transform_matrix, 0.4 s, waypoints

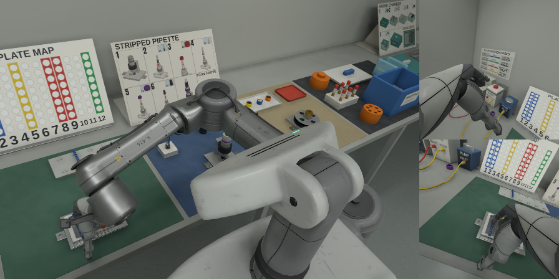R 438 201 39, -9 28 -95, 99 -3 -10, 65, tips 10 -4 134, 15 107 133, 7 47 80, -11 43 71. L 474 393 391, 77 -13 -62, -40 -86 -31, 104, tips 9 10 133, 25 -112 135, 6 -113 135, -11 -113 131. Base. Camera -60 221 765, 61 -45 -65, -51 -85 11
right matrix: 0.056 0.995 -0.088 0.438 0.958 -0.029 0.284 0.201 0.280 -0.100 -0.955 0.039; gripper: 0.065; thumb: 0.010 -0.004 0.134; index: 0.015 0.107 0.133; middle: 0.007 0.047 0.080; ring: -0.011 0.043 0.071
left matrix: 0.491 -0.401 0.773 0.474 -0.491 -0.861 -0.135 0.393 0.720 -0.313 -0.620 0.391; gripper: 0.104; thumb: 0.009 0.010 0.133; index: 0.025 -0.112 0.135; middle: 0.006 -0.113 0.135; ring: -0.011 -0.113 0.131
base: 0.000 0.000 0.000

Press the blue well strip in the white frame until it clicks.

right matrix: 0.058 0.989 -0.134 0.446 0.958 -0.017 0.288 0.196 0.283 -0.145 -0.948 0.065; gripper: 0.066; thumb: 0.010 -0.005 0.134; index: 0.017 0.107 0.135
left matrix: 0.492 -0.401 0.773 0.476 -0.491 -0.861 -0.135 0.394 0.719 -0.313 -0.620 0.390
